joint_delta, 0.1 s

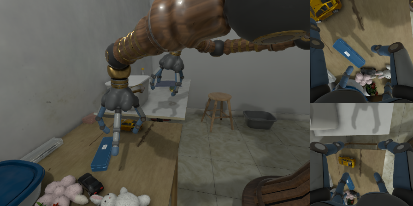R joints 42 83 -79 108 68 -100 -71, 735 -186 220, 29 -10 -95, -64 72 -27, 139, tips 0 -80 179, 79 0 179, 0 79 179, -80 0 179. L joints 29 95 -103 74 96 -72 62, 850 161 129, 11 -4 -99, -95 -31 -9, 87, tips 0 53 178, 144 0 159, 0 -54 179, -145 0 159. Torso joints 137. Camera 579 643 433, 24 -91 -35, -97 -24 -4

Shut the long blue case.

R499500500500500500500501t500500500i501500499m499500500r500500500 L556534525567519477508499i502500499m500500500r498500498
